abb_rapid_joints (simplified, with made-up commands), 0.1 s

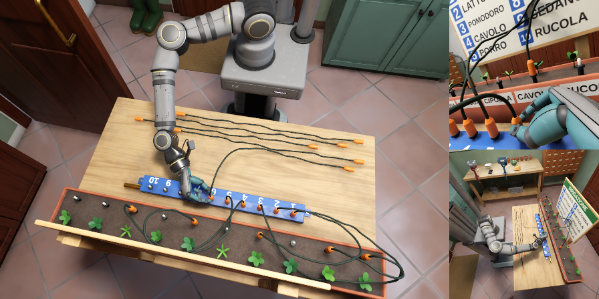R joints 73 92 64 85 9 28 -40, 576 -50 56, 13 88 -45, 99 -11 7, 2, tips 15 30 104, 13 51 106, 6 38 53. Torso joints 577. Base. Camera 780 77 892, -40 -12 -91, -20 98 -4
MoveAbsJ [72.7,91.7,64.3,85.1,9.1,28.5,-40.2], v10, fine, tool0;
g_MoveTo 1.8;
Set_thumb [15.4,30.3,103.5];
Set_index [12.9,51.2,105.7];
Set_middle [5.5,38.1,53.1];
Set_torso [577.1];
Set_base [0.0,0.0,0.0];

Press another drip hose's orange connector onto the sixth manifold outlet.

MoveAbsJ [72.7,91.8,64.1,85.1,9.1,28.5,-40.2], v20, fine, tool0;
g_MoveTo 2.8;
Set_thumb [15.4,29.9,103.5];
Set_index [12.9,52.8,105.7];
Set_middle [5.5,38.1,53.2];
Set_base [0.1,-0.1,0.0];
